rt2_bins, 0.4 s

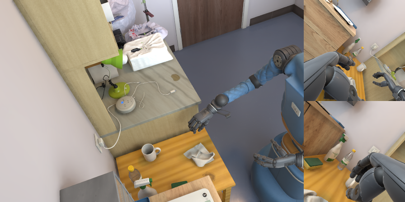R 597 -254 697, 48 10 -87, 85 18 49, 25, tips 17 26 124, 25 68 125, 6 68 125, -15 69 121. L 355 20 762, 32 -94 -13, -93 -33 13, 96, tips 17 13 122, 29 -106 124, 6 -107 125, -18 -107 121. Camera 857 520 1914, -5 -67 -74, -94 28 -19

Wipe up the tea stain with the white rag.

0 128 128 100 129 127 128 187 128 128 128 128 128 128 128 128 128 128 128 128 128 128 101 128 128 128 0 128 128 128 128 128 128 128 128 128 128 128 128
